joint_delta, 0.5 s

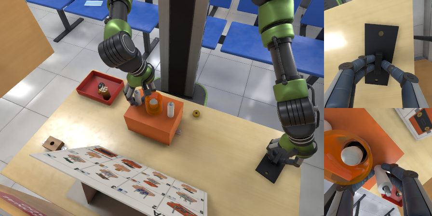R joints -21 14 73 29 -97 72, 498 -27 124, 10 -13 -99, 63 -76 16, 14, tips 0 -16 144, 12 15 146, -12 16 146. L joints 26 25 37 -38 -37 -117, 541 485 24, -2 -4 -100, 46 89 -5, 12, tips 0 15 145, 12 -14 146, -12 -14 147. Torso joints 805. Base. Camera 888 181 693, -54 -17 -82, -27 96 -2

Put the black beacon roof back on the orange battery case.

R508456680531414616523t500489501i500513500m500512500 L495467583539462447488t500466477i500530484m500530483 B500500500
